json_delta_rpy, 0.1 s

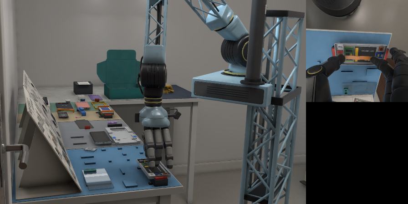R 171 525 869, -4 3 -100, -75 66 5, 69, tips 0 -45 176, 30 95 176, 0 48 178, -30 94 176. Base. Camera -504 1652 1336, 50 -84 -21, -85 -52 3

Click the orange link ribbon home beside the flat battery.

{"arm": {"position": {"x": -0.4, "y": -0.2, "z": -1.7}, "rotation": {"roll": 0.1, "pitch": 0.2, "yaw": 0.0}, "grip": 0.36}}
